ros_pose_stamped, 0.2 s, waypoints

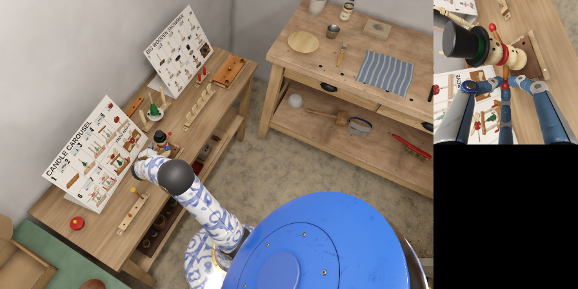R 557 -201 122, 36 -58 -73, -41 61 -68, 11, tips 0 -14 145, 11 6 146, -12 7 146. Base. Camera 5 232 1281, 25 -45 -86, -87 -48 0
pose: {position: {x: 0.5569, y: -0.2013, z: 0.1219}, orientation: {x: -0.265, y: 0.893, z: -0.352, w: 0.095}}
gripper: {position: 0.0111}
thumb: {thumb_x: 0.0000, thumb_y: -0.0138, thumb_z: 0.1454}
index: {index_x: 0.0113, index_y: 0.0063, index_z: 0.1459}
middle: {middle_x: -0.0119, middle_y: 0.0071, middle_z: 0.1458}
base: {forward: 0.0000, left: 0.0000, turn_left: 0.000}

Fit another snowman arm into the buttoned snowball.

pose: {position: {x: 0.5572, y: -0.2013, z: 0.1220}, orientation: {x: -0.265, y: 0.893, z: -0.352, w: 0.095}}
gripper: {position: 0.0166}
thumb: {thumb_x: 0.0000, thumb_y: -0.0170, thumb_z: 0.1458}
index: {index_x: 0.0142, index_y: 0.0078, index_z: 0.1463}
middle: {middle_x: -0.0142, middle_y: 0.0084, middle_z: 0.1463}
base: {forward: -0.0002, left: 0.0003, turn_left: 0.000}
